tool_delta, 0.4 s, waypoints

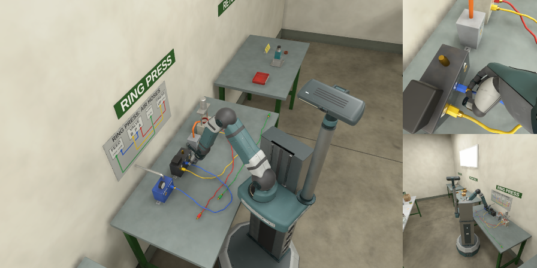R -172 1424 1193, -66 73 -20, 38 55 75, 0, tips 17 36 106, 18 57 109, 7 45 63. Base. Camera 1473, -5 70 72, 100 7 0

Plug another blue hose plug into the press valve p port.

R510498503500500498500t505525481i506474478m500500500 B500500500
